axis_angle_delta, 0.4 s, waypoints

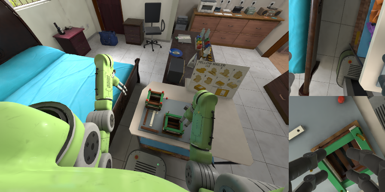R 410 -179 155, 0 1 -100, -86 50 1, 28, tips 18 -22 146, 18 22 146, -18 22 147, -18 -22 146. L 471 347 214, 0 0 -100, 18 -98 0, 126, tips 18 74 147, 18 -74 147, -18 -74 147, -18 74 147. Base. Camera 102 21 776, 56 16 -81, 27 -96 0

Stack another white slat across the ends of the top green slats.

right position: 6.5 -5.0 -1.2; rotation: -0.02 -0.01 -1.00 25.9; thumb: 0.0 0.0 0.0; index: 0.0 0.0 0.0; middle: 0.0 0.0 0.0; ring: 0.0 0.0 0.0
left position: 0.0 0.0 0.0
